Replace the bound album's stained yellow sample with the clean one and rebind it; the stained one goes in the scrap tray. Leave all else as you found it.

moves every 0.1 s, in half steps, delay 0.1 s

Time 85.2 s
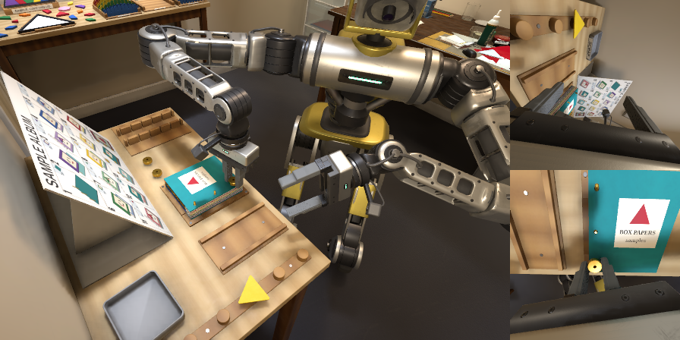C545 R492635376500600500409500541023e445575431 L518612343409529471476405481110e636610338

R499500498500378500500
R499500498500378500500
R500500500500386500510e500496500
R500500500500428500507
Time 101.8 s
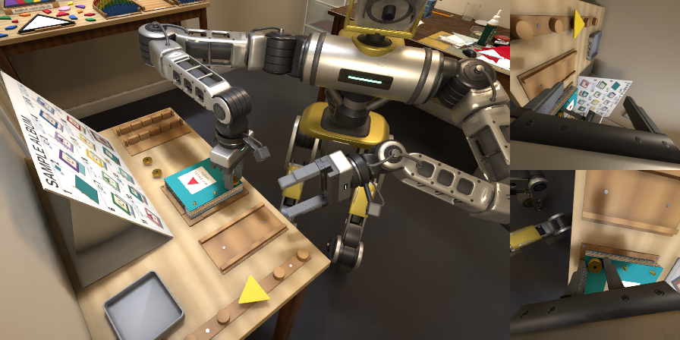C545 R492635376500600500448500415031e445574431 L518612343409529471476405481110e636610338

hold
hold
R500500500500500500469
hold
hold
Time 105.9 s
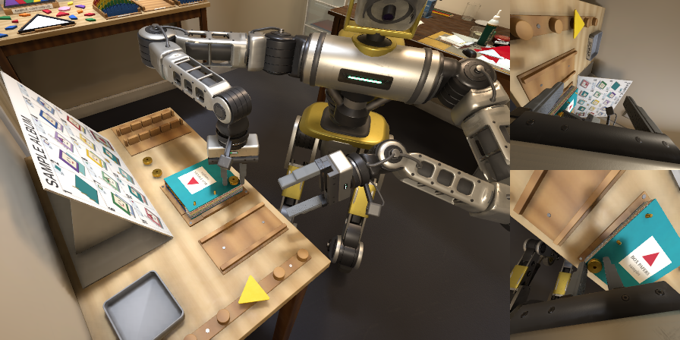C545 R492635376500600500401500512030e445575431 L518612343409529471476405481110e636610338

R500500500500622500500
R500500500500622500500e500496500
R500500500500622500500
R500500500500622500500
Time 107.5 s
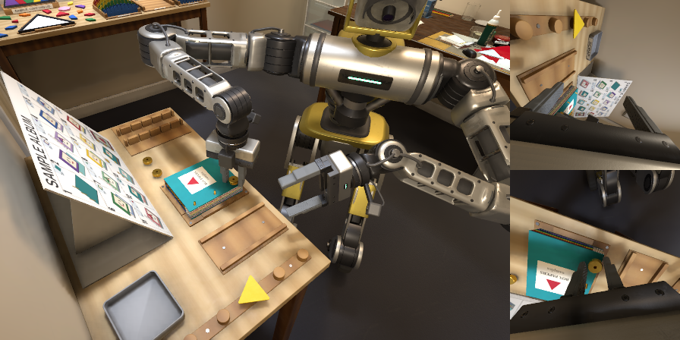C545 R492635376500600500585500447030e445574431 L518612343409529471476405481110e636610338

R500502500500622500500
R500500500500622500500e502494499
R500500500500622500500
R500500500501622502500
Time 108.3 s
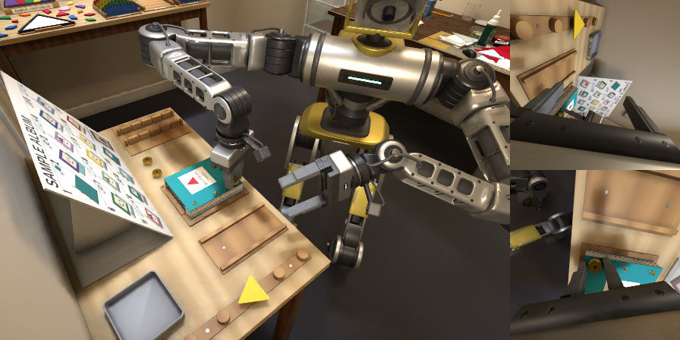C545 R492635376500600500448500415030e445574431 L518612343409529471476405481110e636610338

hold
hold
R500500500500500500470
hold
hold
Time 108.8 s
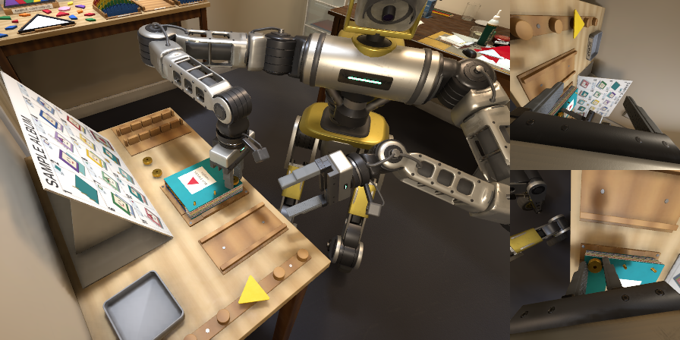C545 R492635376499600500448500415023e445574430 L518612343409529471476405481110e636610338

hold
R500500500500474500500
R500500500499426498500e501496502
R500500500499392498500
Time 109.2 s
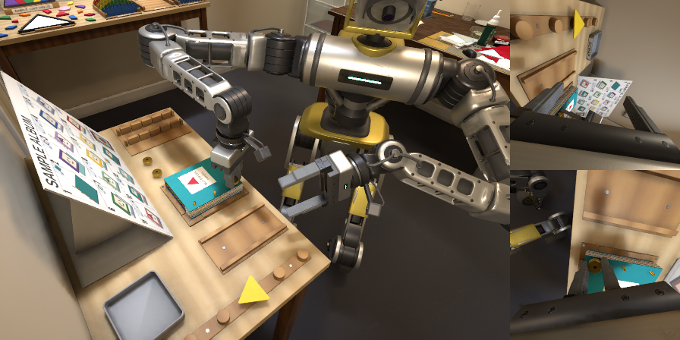C545 R492635376500600500470500405023e445574431 L518612343409529471476405481110e636610338

R500500500500382500500
R500500500500380500500
R500500500500380500500e500498500
R500500500500380500500
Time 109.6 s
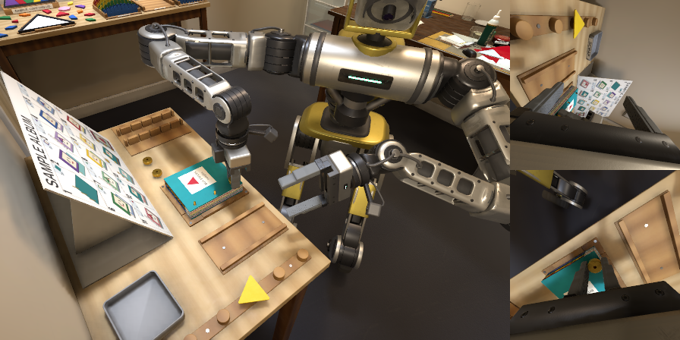C545 R492635376500600500554500416023e445574431 L518612343409529471476405481110e636610338

R500500500500380500500
R500500500500380500500
R500500500500382500500e500498500
R500500500500382500500
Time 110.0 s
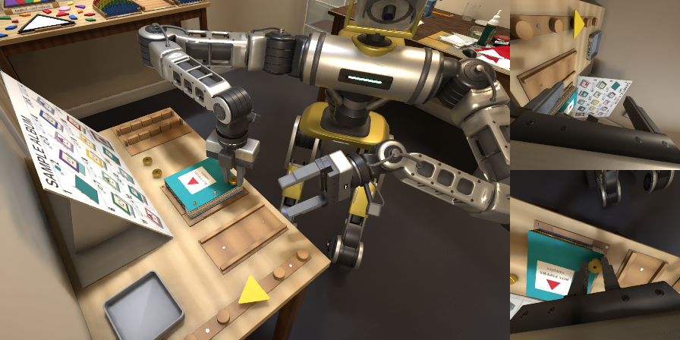C545 R492635376500600500599500487023e445575430 L518612343409529471476405481110e636610338

R500500500500380500500
R500500500500380500500
R500500500500380500500e499496503
R500500500500380500500
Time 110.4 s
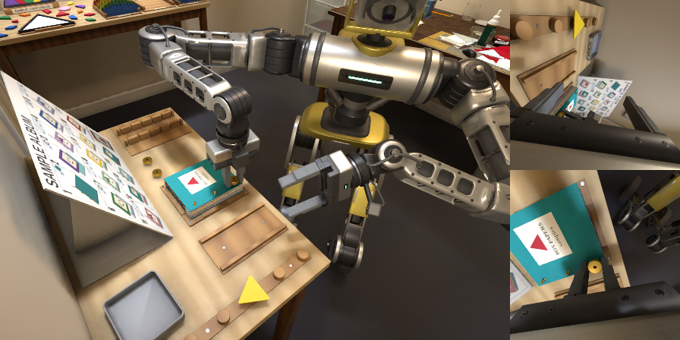C545 R492635376500600500565500576023e445575430 L518612343409529471476405481110e636610338

R500500500500380500500
R500500500500380500500
R500500500500380500500e499498503
R500500500502380499500
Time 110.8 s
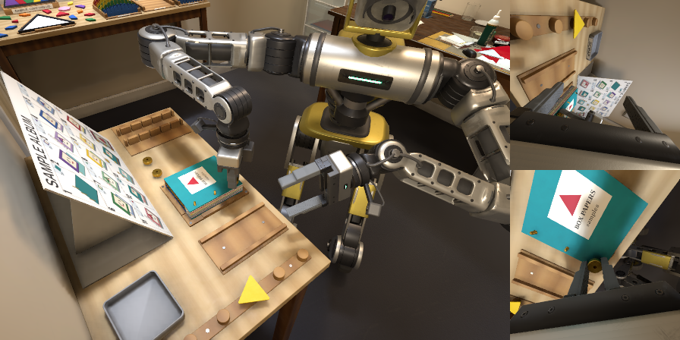C545 R492635376500600500494500600023e445575431 L518612343409529471476405481110e636610338

R500500500502380499500
R500500500500382500500
R500500500500382500500e500498500
R500500500500380500500
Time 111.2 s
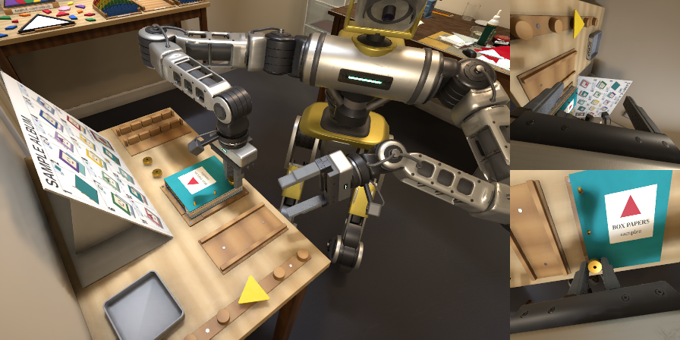C545 R492635376500600500419500559023e445575430 L518612343409529471476405481110e636610338

R500500500500380500500
R500500500500380500500
R500500500500380500500e500498500
R500496500500406500500
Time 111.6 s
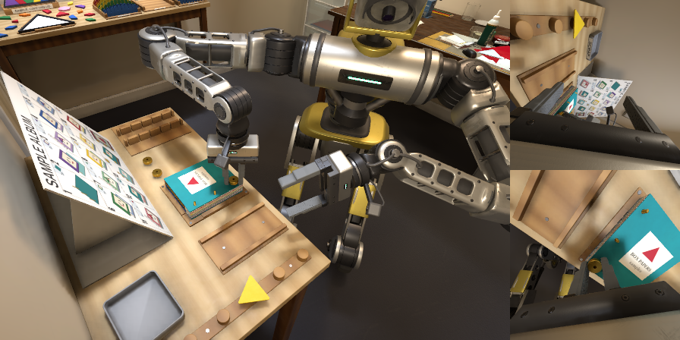C545 R492635376500600500403500475023e445575430 L518612343409529471476405481110e636610338

R500490500500454500500
R500484500
R500482500
R500486500500500500500
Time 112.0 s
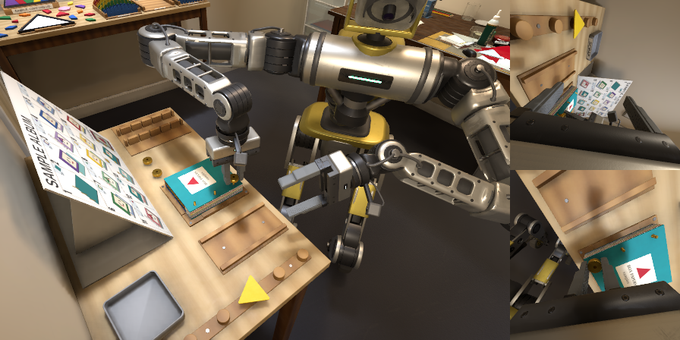C545 R492632376500600500410500456023e445574431 L518612343409529471476405481110e636610338

hold
hold
hold
R484500510500512500500
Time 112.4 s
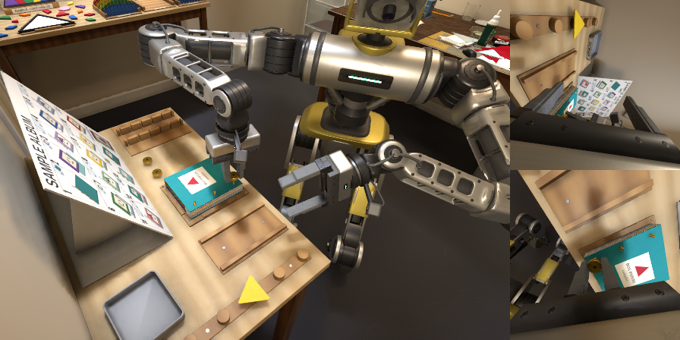C545 R492631376500600500410500456023e445574431 L518612343409529471476405481110e636610338

R467500520500524500500
R444502535500528500500
R427502545500528500500
R414502552500530500500
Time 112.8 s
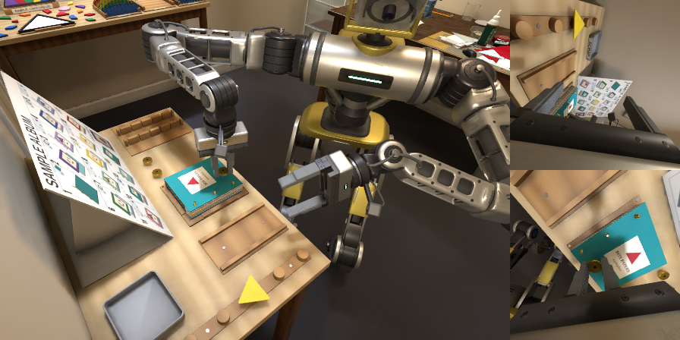C545 R479631384500600500403500476023e444577445 L518612343409529471476405481110e636610338

R409502556500530500500
R408502556501528502500
R408502556501528502500e527522582
R409502554502528499500e527524569
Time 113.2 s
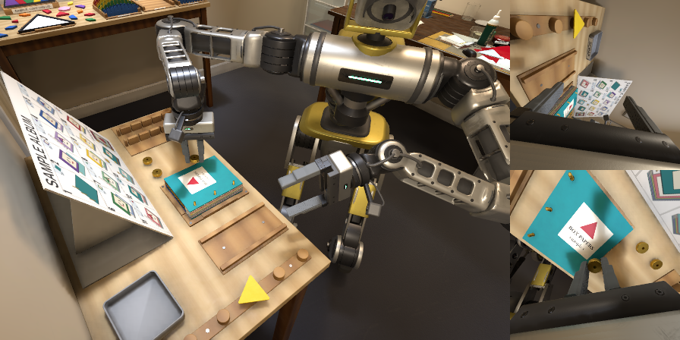C545 R461632394500600500400500495023e448582466 L518612343409529471476405481110e636610338

R414504552502530499500e525516557
R430518542501530502500
R450536533501528502500
R472548516501528502500
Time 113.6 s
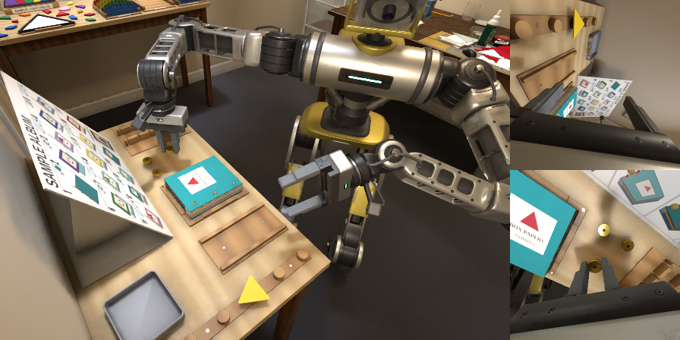C545 R446636404500600500401500516023e453584475 L518612343409529471476405481110e636610338

R489550506501526502500
R500540500500516500500
R502526499498506501517
R500512500
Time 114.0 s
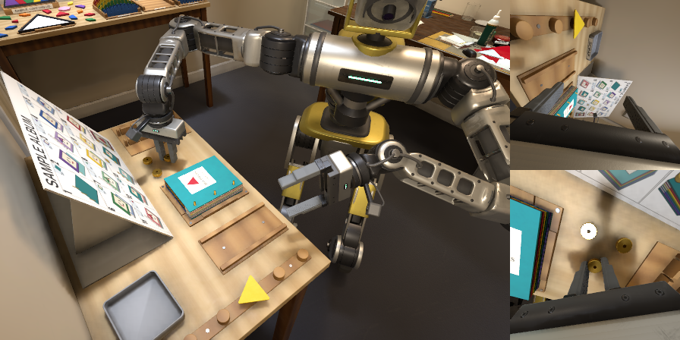C545 R445644404500600500404500529040e453584476 L518612343409529471476405481110e636610338

R500504500500500500500
hold
hold
hold
R500484500500516500500 L495506515503500497493e489518504
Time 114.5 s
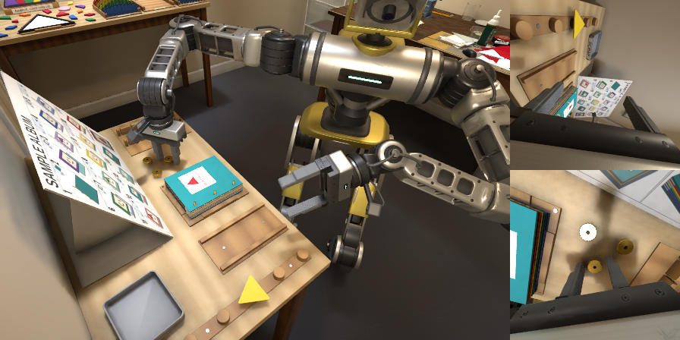C545 R445645404500600500404500529040e453584476 L518612343409529471476405481110e636610338

R502464499500534500500 L488516532505500496476e472536512
R504438501500542500500 L479526554506500494500e454540514
R511424500500542500520 L472534570507500491482
R534428505500540500500 L468540582509500488500e427548526
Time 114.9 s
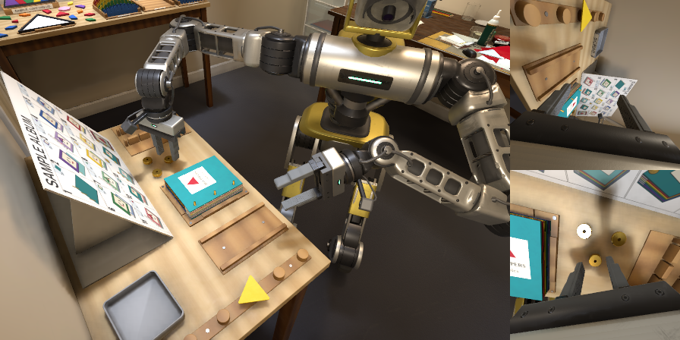C545 R446635404499600500414500551040e453584476 L515616351410533473472407478071e627617341

R556446508500540500524 L465542587508500487481e422558538
R557468510502542499500 L466542589509500488500
R543484506501540497500 L465542587510500488482
R522496503499524498500 L463542586510500488500e427538552
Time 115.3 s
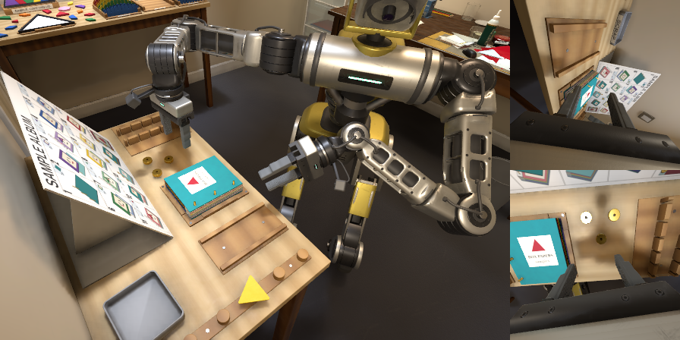C545 R456625406499600500433499574070e453584477 L507625370413543475464411472034e611628350

R509500501 L461540582509500488492e433540562
L458536562507500491500e443530554
R500500500 L455532540506500492497
L455526518504502494500
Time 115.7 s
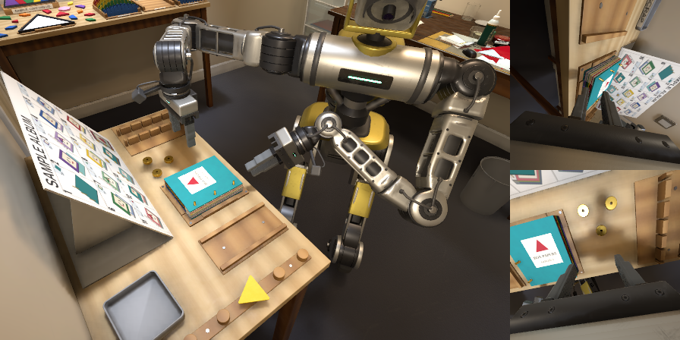C545 R458625406500600500438500579070e454584477 L499633385417551478457416466020e598634361

L463518509505502496500
L479508501
hold
hold
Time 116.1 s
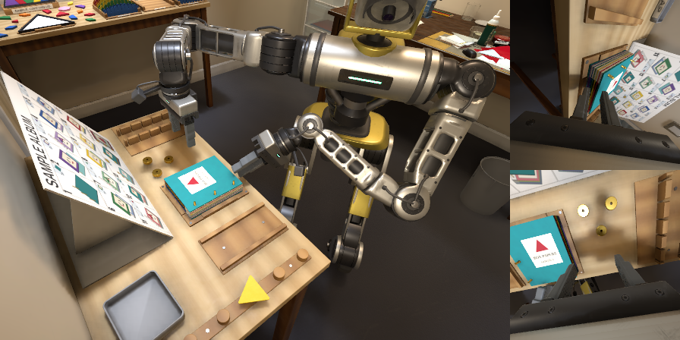C545 R458625406500600500438500579070e454584477 L492636386418554480455418464020e594634363

hold
L494500494
L488502490
L485502488
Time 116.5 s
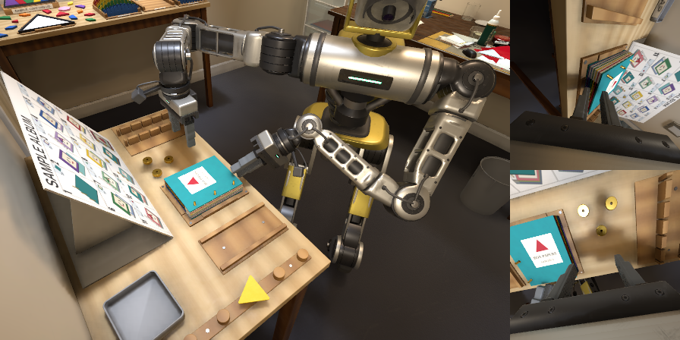C545 R458625406500600500438500578070e454584477 L491636385418554480455418464020e594634362

L490500491
L494494496
L497490497
L497488499e494490494
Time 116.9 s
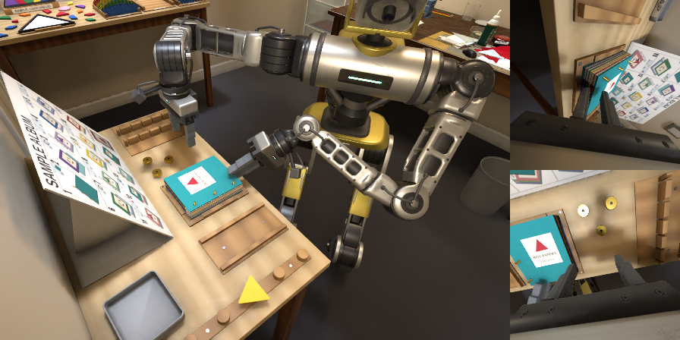C545 R458625406500600500438500578070e454584477 L490635384418554480455418464020e593633362

L501488502
L500490500
L500496500
hold
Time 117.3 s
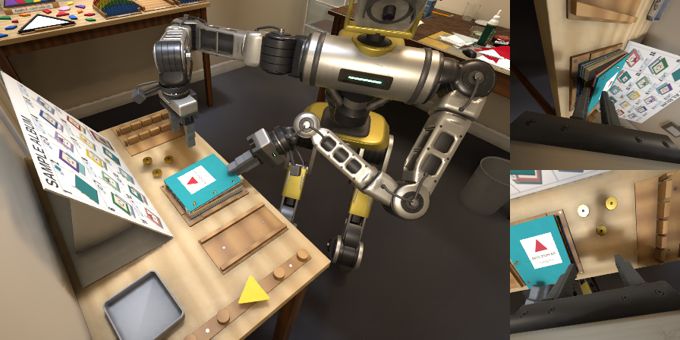C545 R458625406500600500438500578070e454584477 L490634384418554480455418464020e592632361

hold
L499500498493500509500
L499498496485500518497
L501498497481500524497e528526513
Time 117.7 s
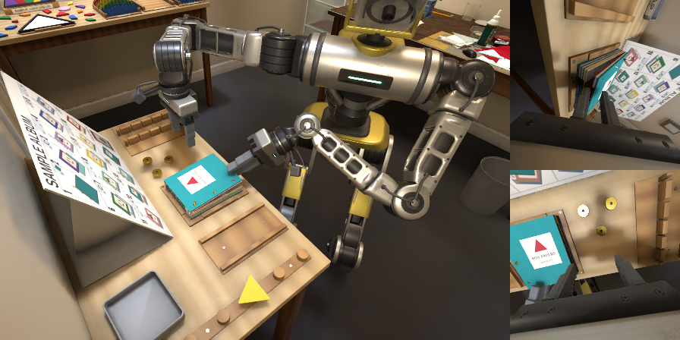C545 R458625406500600500438500578070e454584477 L489633384414545476462412470017e594633362

L501498497481498524500e533536526
L502500495480500526500
L503502490480500526497e539536526
L503502490481500524500e541540536
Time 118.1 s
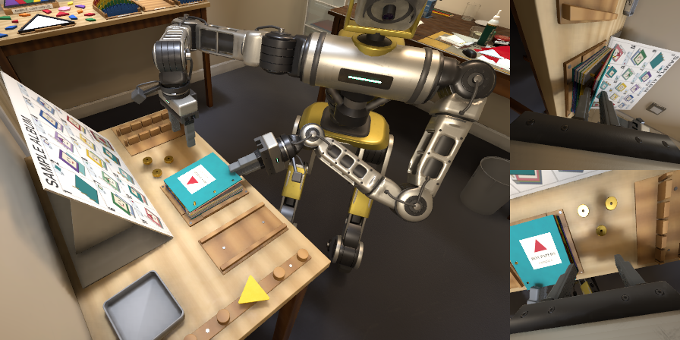C545 R458625406500600500438500578070e454584477 L490634382408524471480403484014e602640367

L503500490483500523500e539538543
L503502486484500521500e534528537
L501502485486500515500e525520527
L501502491493500509500e514510514
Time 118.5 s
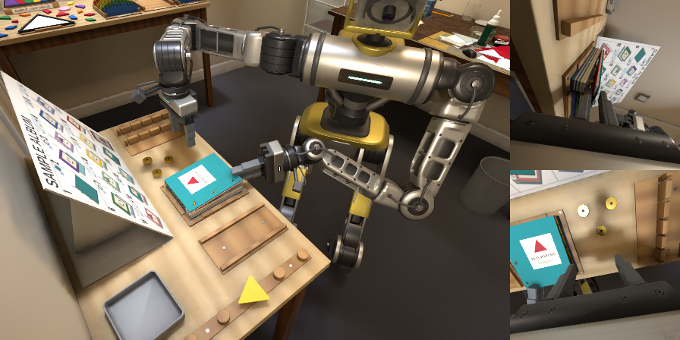C545 R458625406500600500438500578070e454584477 L490634380405510469492401494014e609647374

hold
hold
L500500500500500500486
hold
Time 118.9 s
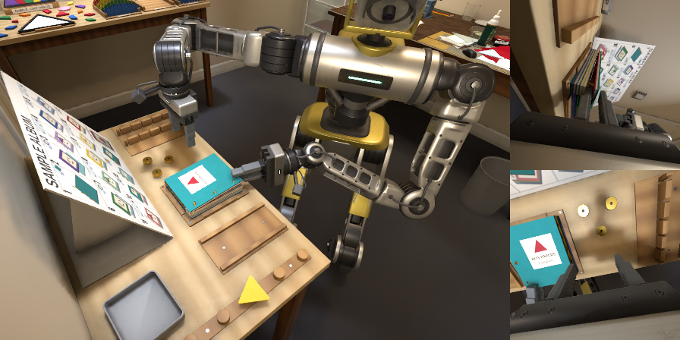C545 R458625406500600500438500578070e454584477 L491634380405508469493400495007e609647375

hold
L500498500
hold
hold
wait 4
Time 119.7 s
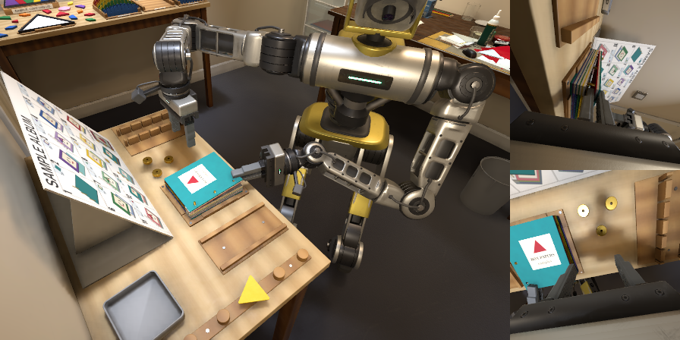C545 R458625406500600500438500578070e454584477 L491634380405508469493400495007e609647375

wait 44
L500494500494500508500e507512525
L501490502490500514500e514522544
L501484502491500512500e507514531
L500478500
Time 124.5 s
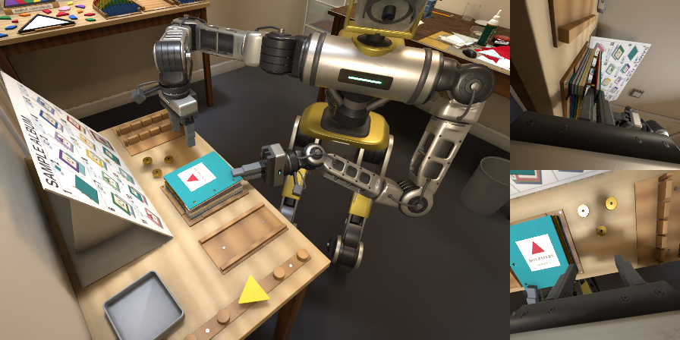C545 R458625406500600500438500578070e454584477 L491633380405501469499400499007e611650380

L500482500
hold
hold
hold
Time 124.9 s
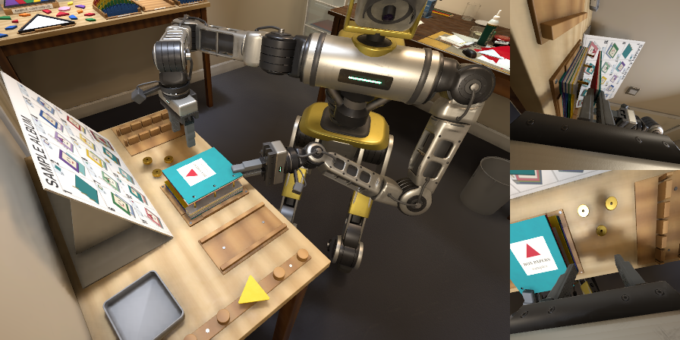C545 R458625406500600500438500578070e454584477 L491630380405500469500400500007e610649380

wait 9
L510498486
L523498469
L541496447
R501500497 L553496434e559484451
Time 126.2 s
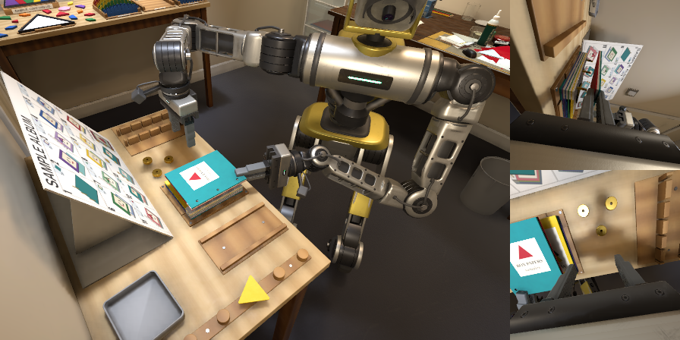C545 R458625406500600500438500578070e454584477 L495630374405500469500400500007e616648376

R510504488 L558494426
R522510473 L557494427e566484470
R538516452 L545496441e553490487
R551520435 L532498459
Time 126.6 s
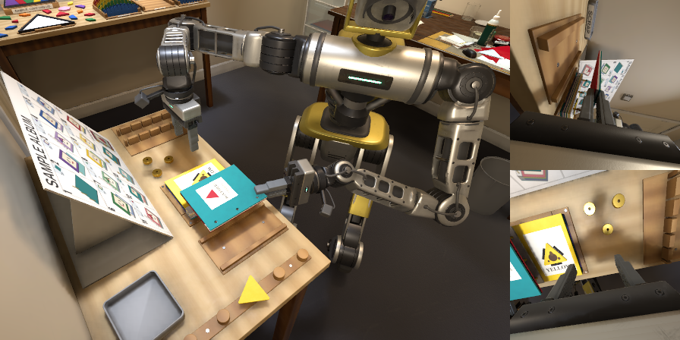C545 R462627400500600500438500579070e451583471 L507629359405500469500400500007e629645368

R555522429 L515498478
R554522432
R544518446
R531512461
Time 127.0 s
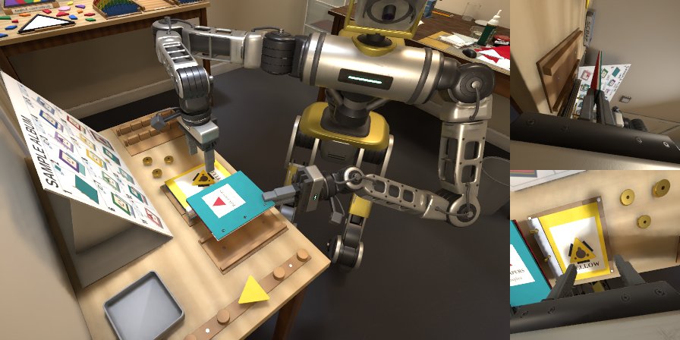C545 R473631387500600500438500578070e445579453 L509628357405500469500400500007e631644367

R514506480
R504502494500500500500
hold
hold
hold
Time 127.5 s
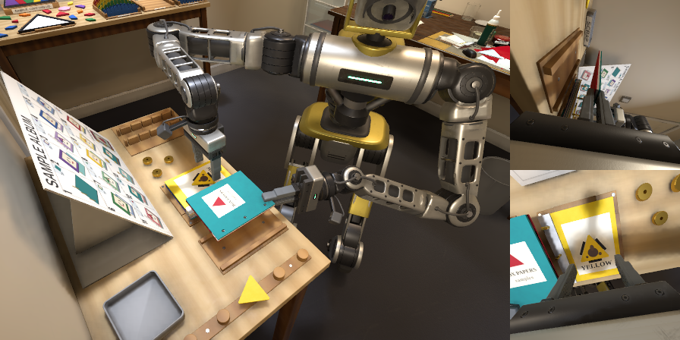C545 R475632384500600500438500578070e444579449 L509628357405500469500400500007e631644367

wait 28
R500510500
R499520498
R499526498500502500500
R500526500
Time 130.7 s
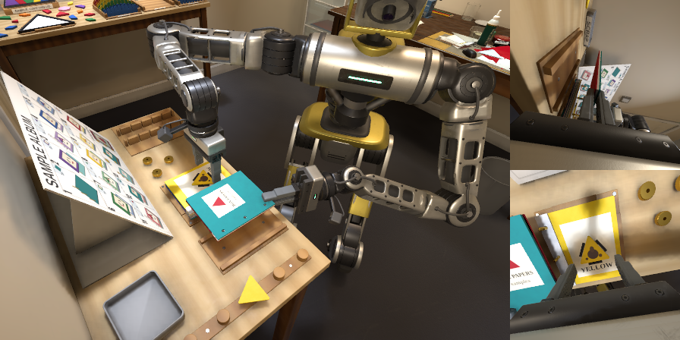C545 R475636384500600500438500579070e444579449 L509628357405500469500400500007e631644367

R500522500
R500516500
R500508500
hold
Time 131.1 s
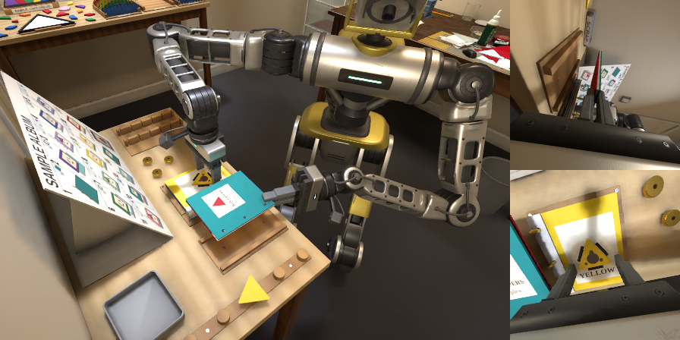C545 R475639384500600500439500579070e444580449 L509628357405500469500400500007e631644367

R500502500500500500484
hold
hold
hold
R500500500500500500495
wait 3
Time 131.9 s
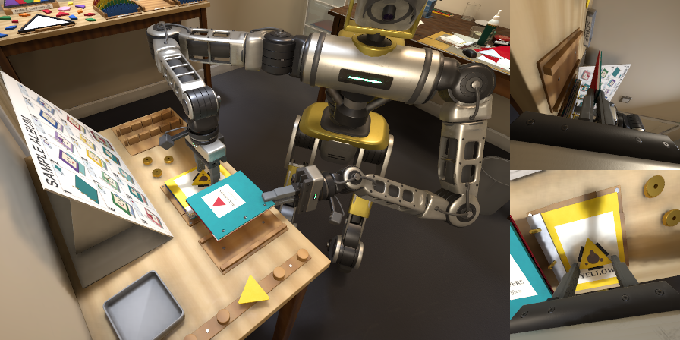C545 R475639384500600500439500579058e444580449 L509628357405500469500400500007e631644367

hold
R500490500
R500476500
R500454500500498500500
R500436494
R499432468e498480465
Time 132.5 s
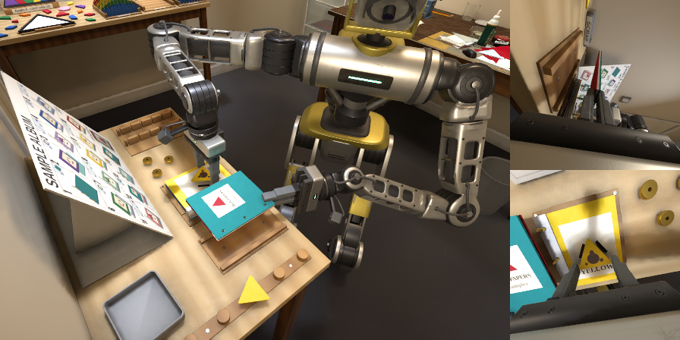C545 R475632384500600500438500579058e444579449 L509628357405500469500400500007e631644367

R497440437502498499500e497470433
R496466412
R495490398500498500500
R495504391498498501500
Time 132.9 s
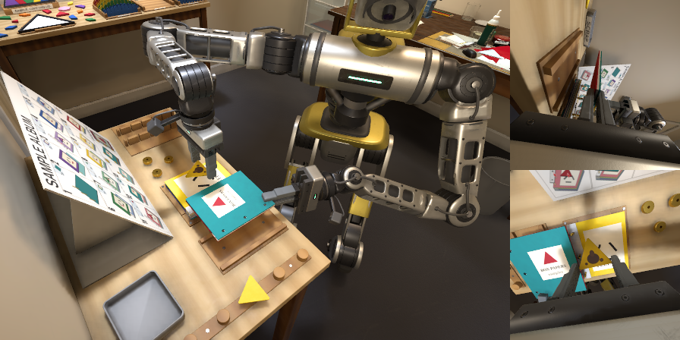C545 R475622369500600501437499578058e445573432 L509628357405500469500400500007e631644367

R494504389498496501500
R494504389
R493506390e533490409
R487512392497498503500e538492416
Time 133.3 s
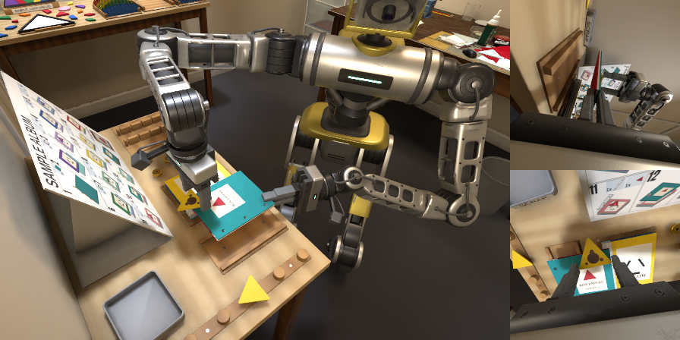C545 R473622346500600501436499577059e450572411 L509628357405500469500400500007e631644367

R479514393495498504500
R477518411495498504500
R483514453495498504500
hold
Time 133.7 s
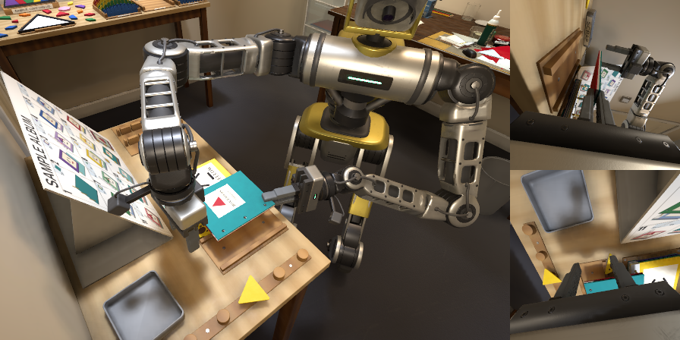C545 R470625326499600499435500576053e458572398 L509628357405500469500400500007e631644367

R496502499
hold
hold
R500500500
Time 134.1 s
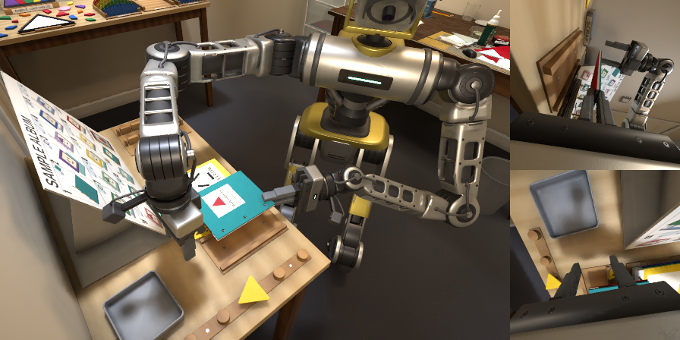C545 R469625326498600498434500575053e458572398 L509628357405500469500400500007e631644367

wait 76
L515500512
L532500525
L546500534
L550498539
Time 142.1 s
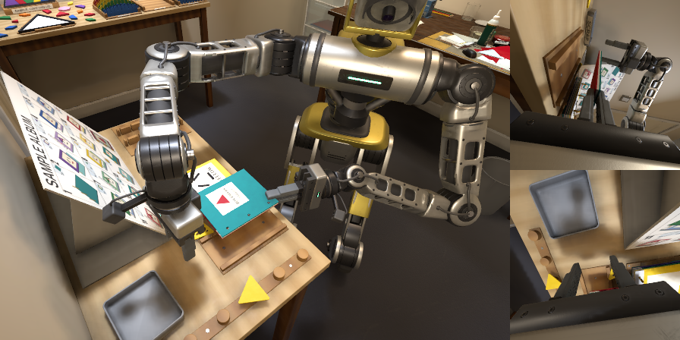C545 R469625326498600498434500575053e457572398 L515629361405500469500400500007e637645370

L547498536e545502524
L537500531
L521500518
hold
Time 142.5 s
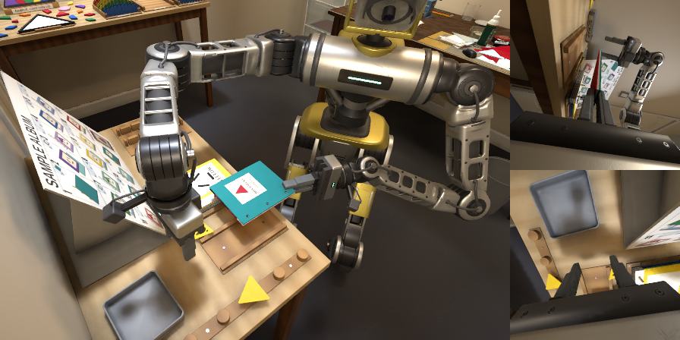C545 R469625326498600498434500575053e457572398 L522629367405500469500400500007e644646375

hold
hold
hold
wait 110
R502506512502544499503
